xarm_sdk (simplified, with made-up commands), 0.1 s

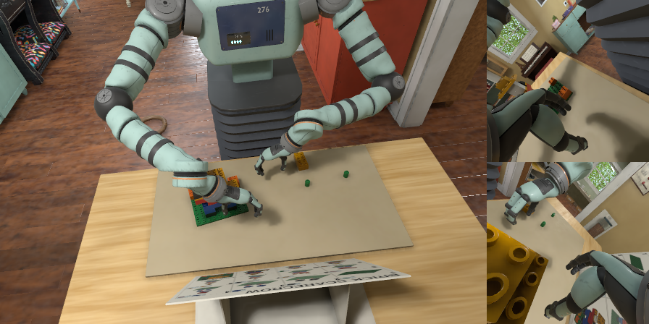R 509 -90 893, 0 0 -100, 11 99 0, 68, tips 13 -1 104, 18 80 105, 3 79 105. L 338 17 845, 1 0 -100, -2 100 0, 52, tips 12 -6 104, 17 -71 105, 3 -71 105. Base. Camera 965 -72 1594, -67 0 -75, 9 99 -8
right.set_servo_cartesian([508.6, -90.4, 892.6, 180.0, 0.1, 173.8])
right.set_gripper_position(715)
right.move_thumb(12.9, -0.9, 104.4)
right.move_index(17.8, 79.7, 105.4)
right.move_middle(3.0, 79.3, 104.8)
left.set_servo_cartesian([337.7, 17.1, 844.7, -179.7, 0.5, -178.6])
left.set_gripper_position(550)
left.move_thumb(12.3, -6.4, 104.4)
left.move_index(17.2, -71.0, 105.2)
left.move_middle(3.3, -71.3, 105.1)
base.move(0.0, 0.0, 0.0)

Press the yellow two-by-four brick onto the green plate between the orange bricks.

right.set_servo_cartesian([499.6, -67.5, 887.1, 180.0, 0.1, 172.8])
right.set_gripper_position(713)
right.move_index(17.7, 79.2, 105.3)
right.move_middle(3.0, 79.5, 104.9)
left.set_servo_cartesian([342.4, 68.1, 842.3, -179.7, -0.1, -182.6])
left.set_gripper_position(552)
left.move_thumb(12.4, -5.8, 104.4)
left.move_index(17.0, -71.8, 105.2)
left.move_middle(3.3, -70.8, 105.1)
base.move(0.1, -0.1, 0.0)
